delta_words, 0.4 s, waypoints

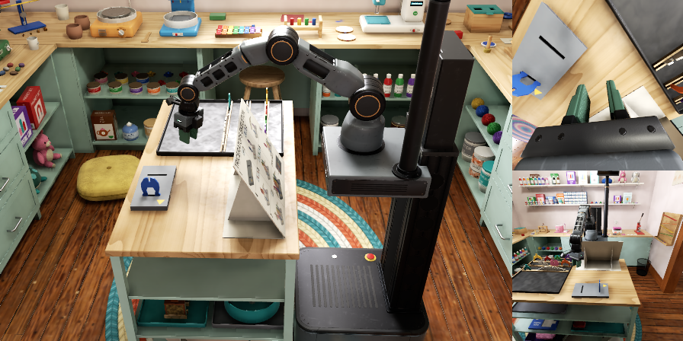R -243 952 1620, -11 99 6, 56 1 83, 29. Base. Camera 1879, -1 56 83, 100 1 0

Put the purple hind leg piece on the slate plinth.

R right 82 up 4 away 106 tipnear 7 cw 24 tipright 7 B500500500
